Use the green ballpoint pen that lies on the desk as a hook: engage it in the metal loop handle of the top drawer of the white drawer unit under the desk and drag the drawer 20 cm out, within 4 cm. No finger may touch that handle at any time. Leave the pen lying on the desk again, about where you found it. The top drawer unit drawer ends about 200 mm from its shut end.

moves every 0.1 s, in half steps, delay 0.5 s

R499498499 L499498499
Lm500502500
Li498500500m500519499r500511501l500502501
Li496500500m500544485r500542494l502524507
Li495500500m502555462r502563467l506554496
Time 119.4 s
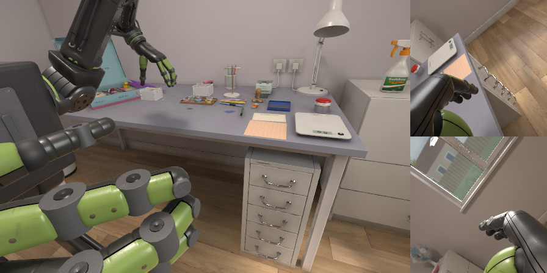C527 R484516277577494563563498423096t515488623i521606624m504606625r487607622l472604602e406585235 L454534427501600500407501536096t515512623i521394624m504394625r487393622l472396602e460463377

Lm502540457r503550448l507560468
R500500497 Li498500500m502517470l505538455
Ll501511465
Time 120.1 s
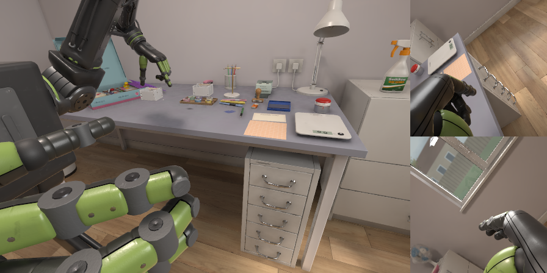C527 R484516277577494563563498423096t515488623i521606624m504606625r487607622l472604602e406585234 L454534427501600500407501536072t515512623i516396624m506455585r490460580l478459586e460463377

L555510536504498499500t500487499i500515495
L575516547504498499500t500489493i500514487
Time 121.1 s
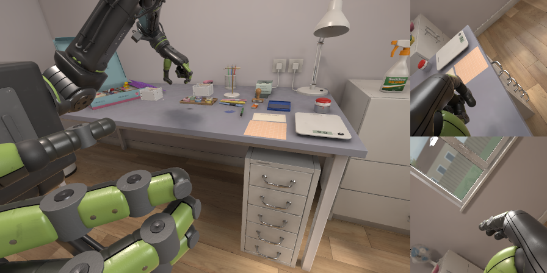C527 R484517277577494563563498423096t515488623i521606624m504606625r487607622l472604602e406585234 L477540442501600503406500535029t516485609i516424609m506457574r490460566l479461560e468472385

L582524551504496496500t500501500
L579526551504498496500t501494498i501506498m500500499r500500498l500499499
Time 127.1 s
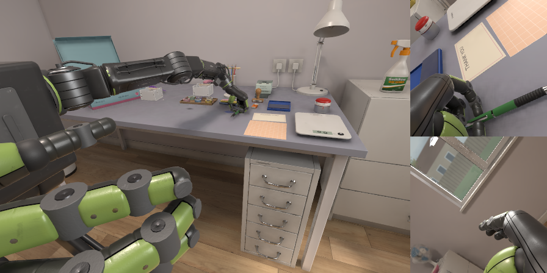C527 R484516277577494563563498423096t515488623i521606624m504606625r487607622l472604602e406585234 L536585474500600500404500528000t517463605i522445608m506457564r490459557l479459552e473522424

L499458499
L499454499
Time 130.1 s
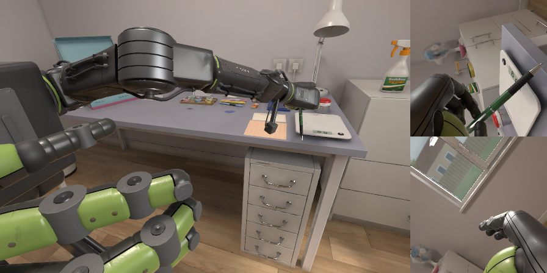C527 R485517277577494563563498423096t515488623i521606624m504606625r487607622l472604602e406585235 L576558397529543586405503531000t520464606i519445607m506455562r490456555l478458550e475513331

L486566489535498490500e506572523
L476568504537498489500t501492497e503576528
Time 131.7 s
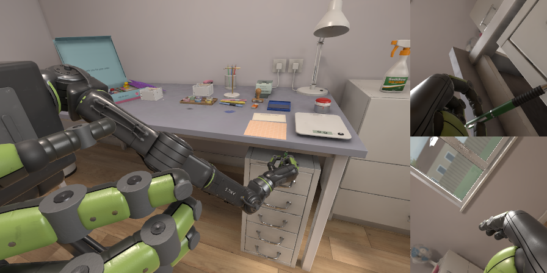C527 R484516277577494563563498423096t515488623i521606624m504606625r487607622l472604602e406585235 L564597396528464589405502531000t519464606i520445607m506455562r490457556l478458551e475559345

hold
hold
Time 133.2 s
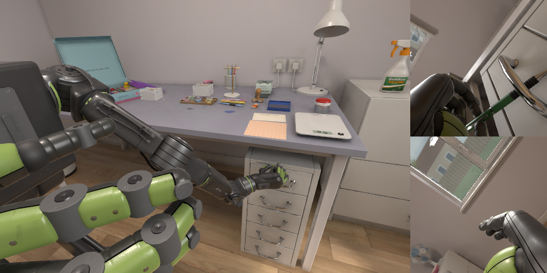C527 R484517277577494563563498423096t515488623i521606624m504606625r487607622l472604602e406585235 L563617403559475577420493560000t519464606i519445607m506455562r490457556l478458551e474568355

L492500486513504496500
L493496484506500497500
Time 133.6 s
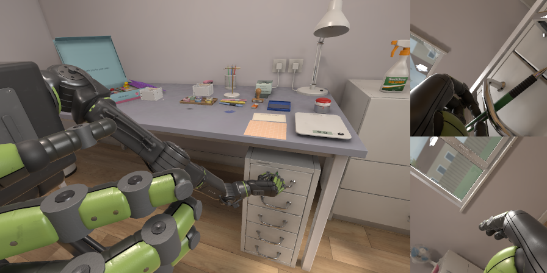C527 R485517277577494563563498423096t515488623i521606624m504606625r487607622l472604602e406585234 L563625402569470566428486568000t519464606i521445607m506455563r490457556l478458551e470576363

L492498477t502485492i502514490
L492498475t502483490i503516487
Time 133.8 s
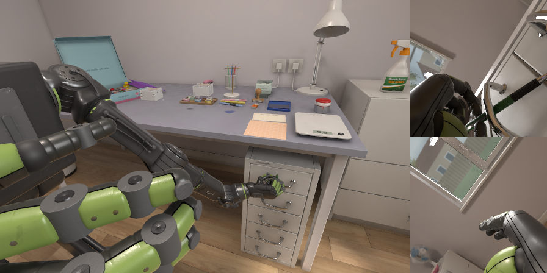C527 R485516277577494563563498423096t515488623i521606624m504606625r487607622l472604602e406585234 L563625401570465562430483569000t519464606i521445607m506455563r490457556l478458551e469578365

L490500470t503481488i504517485
L489500469t503479487i505519484
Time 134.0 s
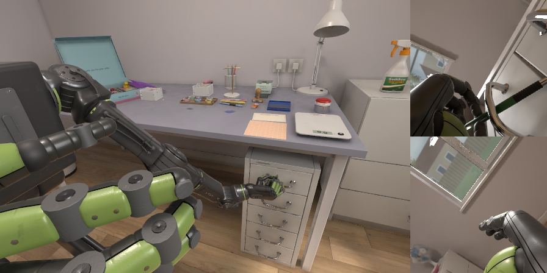C527 R485516277577494563563498423096t515488623i521606624m504606625r487607622l472604602e406585235 L562625400569463562429483569000t519464606i521445607m506455563r490457556l478458551e468578364

L489498463
L485498456497498500500e503486466
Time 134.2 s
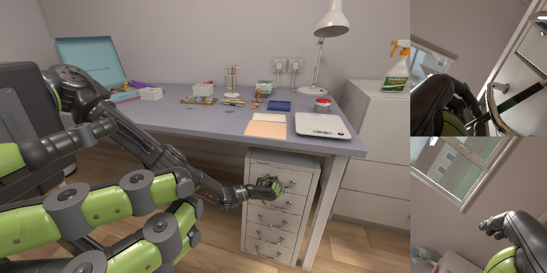C527 R485516277577494563563498423096t515488623i521606624m504606625r487607622l472604602e406585235 L562625399569463562429482568000t519464606i520445608m506455563r490457556l478458551e468577362

L480498449494494497500i505519483e506480463
L476498436493490496500e506476460
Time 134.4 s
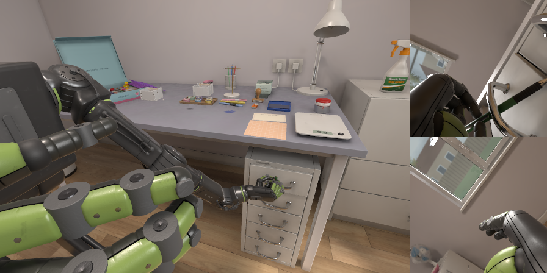C527 R485516277577494563563498423096t515488623i521606624m504606625r487607622l472604602e406585235 L561625397569463562429482569000t518464606i519445608m506455563r490457556l478458551e468577360

L473498428493488496500e504474462
L471498419493486496500e497480463
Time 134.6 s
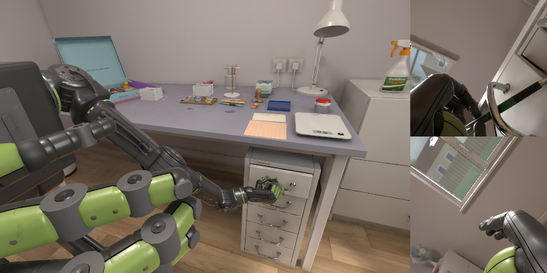C527 R484516277577494563563498423096t515488623i521606624m504606625r487607622l472604602e406585234 L560625394570463562430482569000t518463606i519445608m506455563r490457556l478458551e468577357

L469498418494484494500e487494462
L469500418497484494500e477506463
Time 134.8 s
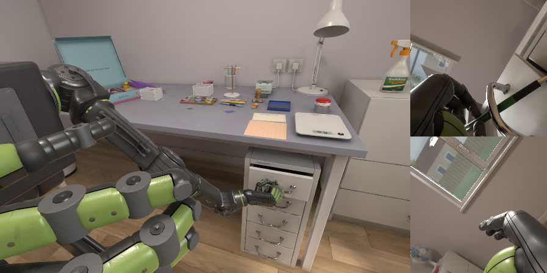C527 R484516277577494563563498423096t515488623i521606624m504606625r487607622l472604602e406585234 L558625390569463563429483568000t518463606i519445608m506455563r490457556l478458551e469574354

L469500421497484494500e473514467
L469500426497488494500
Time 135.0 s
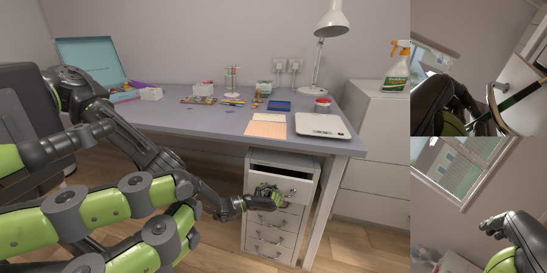C527 R485517277577494563563498423096t515488623i521606624m504606625r487607622l472604602e406585235 L556625384566464566426486565000t518463606i519445608m506455563r490457556l478458551e469572350

L471500431497494497500
L476500442493494501500
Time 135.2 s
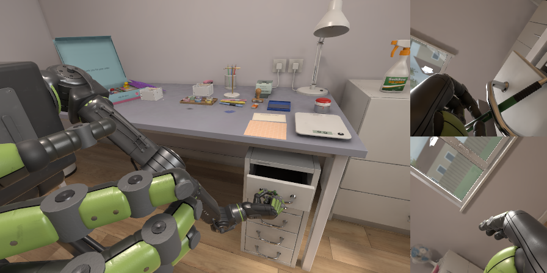C527 R485516277577494563563498423096t515488623i521606624m504606625r487607622l472604602e406585235 L553625376561464571422488562000t518463606i519445608m506455563r490457556l478458551e468570346

L483498458486492503500
L493492484479488504500
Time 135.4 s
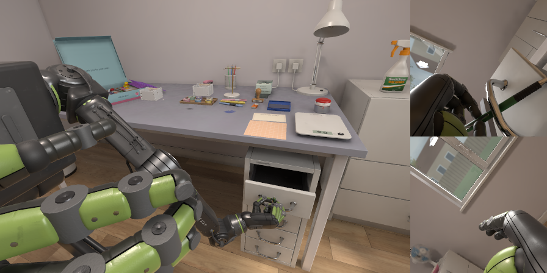C527 R484517277577494563563498423096t515488623i521606624m504606625r487607622l472604602e406585235 L549625368556463574418490557000t518463606i519445608m506455563r490457556l478458551e465572342

L501488507472486506500
L503490511479490504500
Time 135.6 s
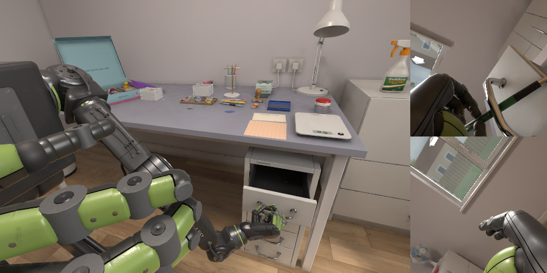C527 R484517277577494563563498423096t515488623i521606624m504606625r487607622l472604602e406585235 L546625361552463577416492554000t518463606i519445608m506455563r490457556l478458551e463572340

Lt502483490i505518484
L499498501t501487493i504515488m500500499r499499499l500500499
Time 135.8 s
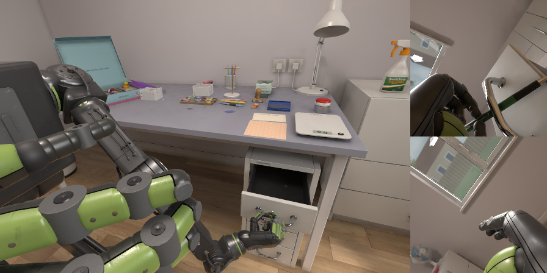C527 R484517277577494563563498423096t515488623i521606624m504606625r487607622l472604602e406585235 L544625355551466579415493552000t519463606i519445608m506455563r490457556l478458551e462571337

Lt501491496i503512491m500500498r499499498
L500494500t500494498i502509493m500500499r500499499
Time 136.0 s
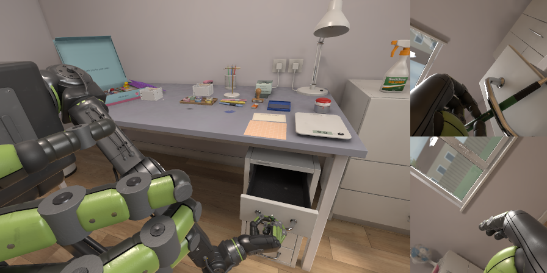C527 R484517277577494563563498423096t515488623i521606624m504606625r487607622l472604602e406585235 L544624355548474584413496548000t519463605i519445607m506455563r490457556l478458551e463567333

L503480497499496499500
L506462494499490499500t500493497m500500501r500500501l500500501
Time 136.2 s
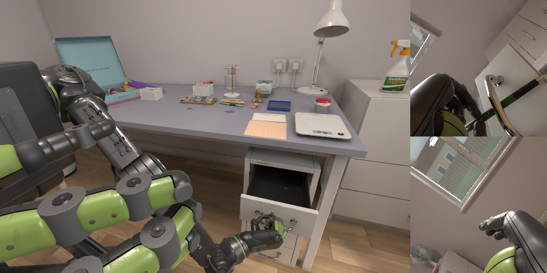C527 R484517277577494563563498423096t515488623i521606624m504606625r487607622l472604602e406585235 L544624356545480587411498546000t519463605i519445607m506455563r490457556l478458551e463565332

L513442490500486497500
L518426487499482496500
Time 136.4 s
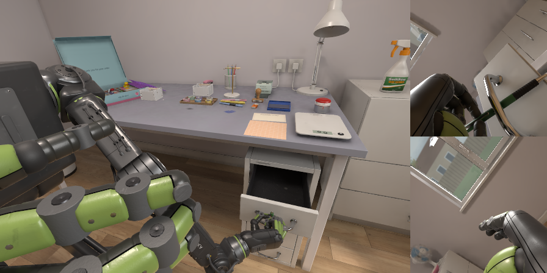C527 R484517277577494563563498423096t515488623i521606624m504606625r487607622l472604602e406585235 L544624356545480587411498546000t519463605i519445607m506455562r490456555l478458550e463565332

L524416485497478494500
L534410480496476496500
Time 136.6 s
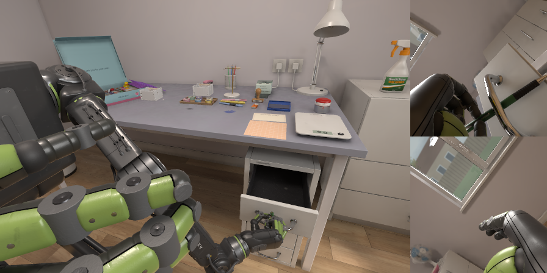C527 R484517277577494563563498423096t515488623i521606624m504606625r487607622l472604602e406585235 L544624356545480587411498546000t519463606i519445607m506455561r490456555l478458550e464565332

L555418487486482497500
L575428499477492497500
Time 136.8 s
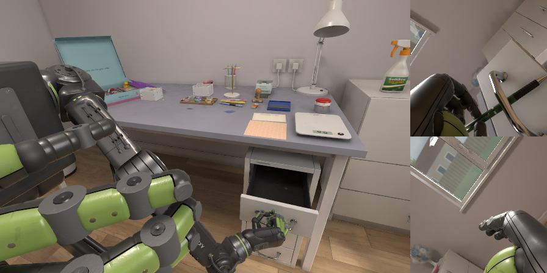C527 R484517277577494563563498423096t515488623i521606624m504606625r487607622l472604602e406585235 L545619355541480589409499542000t519464606i519445607m506455562r490456555l478458550e465560329

L581430510472496497500
L578426519469496497500t500492497i502511492m500500501
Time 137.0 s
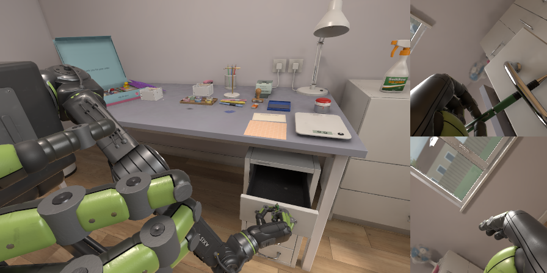C527 R484516277577494563563498423096t515488623i521606624m504606625r487607622l472604602e406585235 L547610354534480592406500535000t519464606i519445607m506455562r490456556l478458551e466554327

L569422530467498498500t500489495i503513490r500501500
L559422543466498500500t500492497i502511492
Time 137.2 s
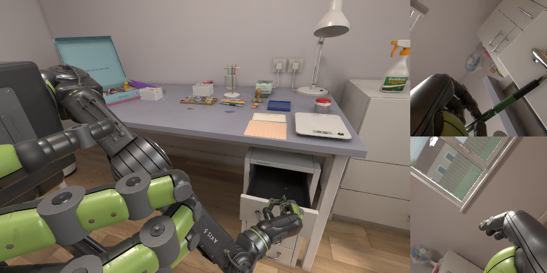C527 R484516277577494563563498423096t515488623i521606624m504606625r487607622l472604602e406585235 L552601351526482595404502527000t519464606i519445607m506455562r490456556l477458551e468550328

L546420558466498500500t501489495i502513490
L532424569466500500500t501487493i503515488
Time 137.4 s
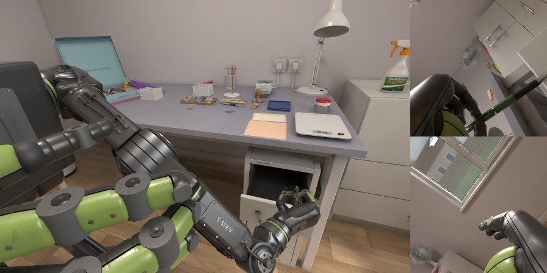C527 R484517277577494563563498423096t515488623i521606624m504606625r487607622l472604602e406585235 L560594352523491597403506524000t519464606i519445607m506455562r490456556l478458551e472547331

L517428579467500501500t501489495i503513490
L505432588469500503500t501487494i504515489
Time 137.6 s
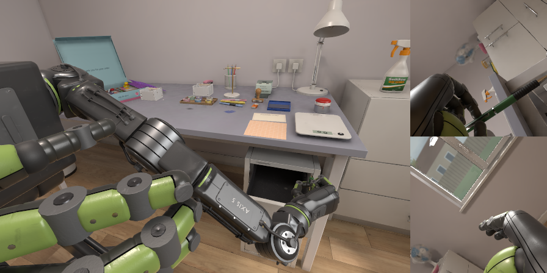C527 R484517277577494563563498423096t515488623i521606624m504606625r487607622l472604602e406585235 L569587354522502598403510521000t519464606i520445607m506455562r490456556l478458551e476541333

L493442592470500504500i503514489m500500499
L484448595473500504500t501490496i503512491r500499499
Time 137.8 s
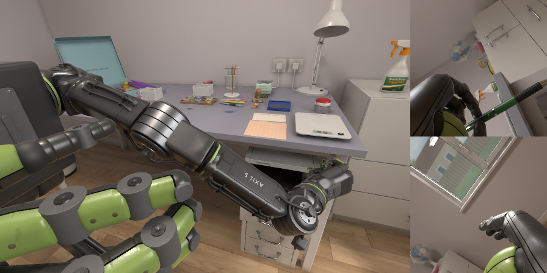C527 R484517277577494563563498423096t515488623i521606624m504606625r487607622l472604602e406585235 L574581357521512597403511520000t518464606i519445607m506455563r490457556l478458551e477536334

L476456597476502504500t500494498i502510493e493414544
L470462597476502504500i502510492e494418557
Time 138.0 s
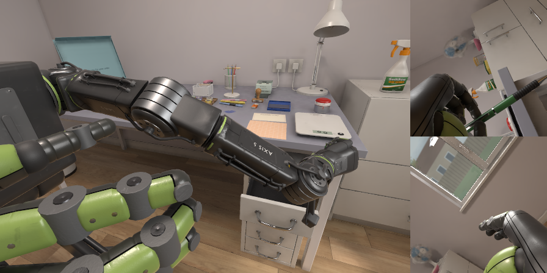C527 R484517277577494563563498423096t515488623i521606624m504606625r487607622l472604602e406585235 L578571367521527594403514517000t519463605i519445607m506455563r490457556l478458551e479519336

L466468599475502506500e490426558
L466472599476502504500t501493497m500500501e493444552
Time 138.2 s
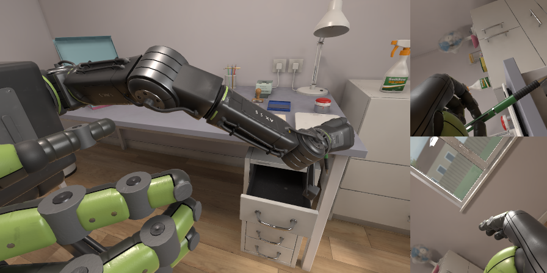C527 R484516277577494563563498423096t515488623i521606624m504606625r487607622l472604602e406585235 L579565376520538590402515516000t519463605i519445607m506455563r490457556l478458551e479508339

L463476599477502506500e491452557
L459482597479502507500t502491496i498510492e488442590
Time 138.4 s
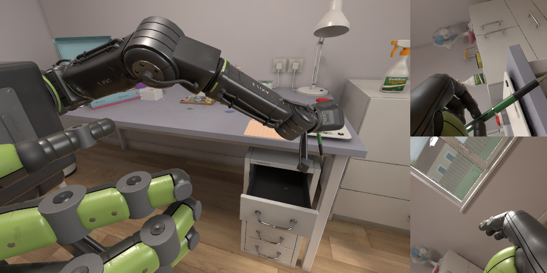C527 R484517277577494563563498423096t515488623i521606624m504606625r487607622l472604602e406585235 L577560386520546586402515514000t519463606i519445607m506455562r490457555l478458551e478499343

L456490600477502506500t502493497i498509493
L456494600477502506500
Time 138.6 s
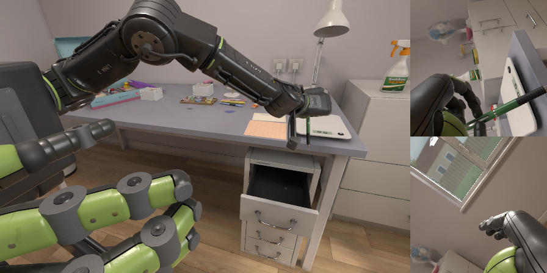C527 R484517277577494563563498423096t515488623i521606624m504606625r487607622l472604602e406585235 L574557397519555581402514514000t518464606i523446607m506455562r490456555l478458551e477490349

L456500597476504507500
L454502596477504508500
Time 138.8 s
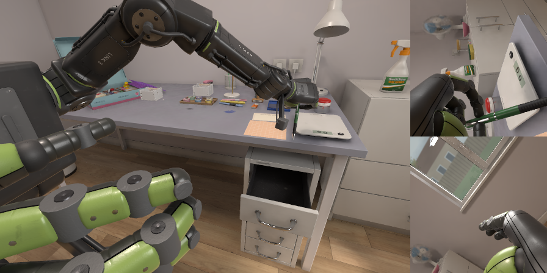C527 R484516277577494563563498423096t515488623i521606624m504606625r487607622l472604602e406585235 L570554408519562576402514513000t518464606i523446607m506455562r490456555l478458551e476485355

L454508596476504507500
L456514595476504507500t500491496i502510493r500501500
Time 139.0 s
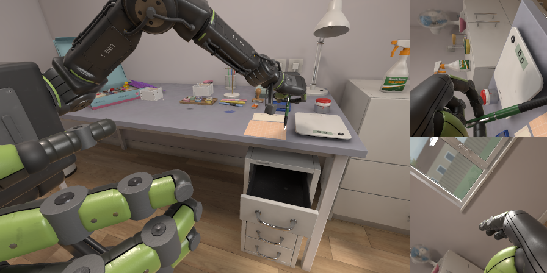C527 R485517277577494563563498423096t515488623i521606624m504606625r487607622l472604602e406585235 L567553415518567572402512513000t518464606i522445607m506455563r490456555l478458551e475481361

L457522596475504508500
L459528595475504508500
